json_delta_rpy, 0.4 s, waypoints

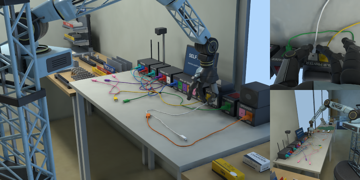R 634 -545 56, 7 -1 -100, 33 94 1, 7, tips 0 -17 175, 30 95 176, 0 13 177, -30 95 176. Base. Camera -932 -1194 705, 78 53 -33, 55 -83 -4

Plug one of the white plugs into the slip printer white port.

{"arm": {"position": {"x": 12.1, "y": -5.9, "z": 0.4}, "rotation": {"roll": -0.1, "pitch": 0.0, "yaw": 0.0}, "grip": 0.00, "thumb": {"thumb_x": 0.0, "thumb_y": 15.5, "thumb_z": -7.2}, "index": {"index_x": 0.0, "index_y": 0.7, "index_z": -0.1}, "middle": {"middle_x": 0.0, "middle_y": -24.1, "middle_z": -12.2}, "ring": {"ring_x": 0.0, "ring_y": 0.9, "ring_z": -0.3}}, "base": {"forward": 0.1, "left": 0.0, "turn_left": 0.0}}
